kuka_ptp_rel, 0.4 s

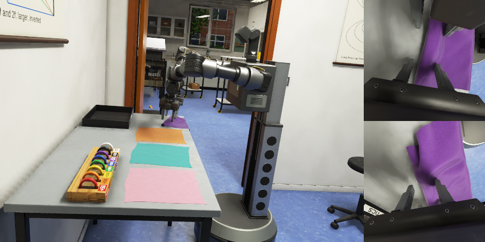R joints 105 11 -115 106 -55 -1 110, 509 -38 38, 14 19 -97, -95 29 -8, 51. L joints 100 14 -110 95 -58 9 66, 534 45 36, 2 -24 -97, -95 28 -9, 51. Torso joints 688. Base. Camera 641 1766 464, -11 -96 -25, -99 9 9

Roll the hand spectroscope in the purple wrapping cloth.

R: PTP_REL {A1 -1.72, A2 -0.27, A3 -0.58, A4 -0.76, A5 0.51, A6 -1.43, A7 -0.78}
L: PTP_REL {A1 -1.41, A2 -0.16, A3 -0.52, A4 -0.58, A5 0.65, A6 -1.12, A7 -0.67}
